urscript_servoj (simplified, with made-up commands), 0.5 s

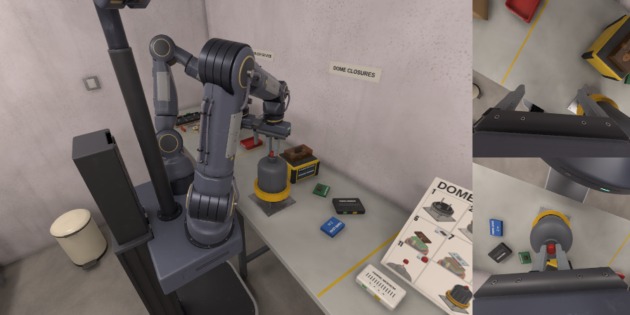R joints -53 20 -27 106 -10 65 9, 371 -73 1098, 0 0 -100, -39 92 0, 17. L joints -8 15 15 117 -34 57 -108, 385 145 1053, 11 6 -99, 47 -88 0, 106. Torso joints 573. Base. Camera -90 -644 1548, 40 74 -54, 86 -51 -7
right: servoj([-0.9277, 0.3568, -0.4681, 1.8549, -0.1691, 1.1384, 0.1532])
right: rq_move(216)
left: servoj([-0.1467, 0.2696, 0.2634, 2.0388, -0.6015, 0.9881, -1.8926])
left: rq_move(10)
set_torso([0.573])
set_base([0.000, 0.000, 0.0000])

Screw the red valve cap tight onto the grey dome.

right: servoj([-1.1184, 0.4058, -0.7139, 1.8583, -0.0700, 1.1161, 1.2502])
right: rq_move(255)
left: servoj([-0.1462, 0.2713, 0.2629, 2.0385, -0.6021, 0.9866, -1.8925])
set_base([0.000, 0.000, -0.0002])
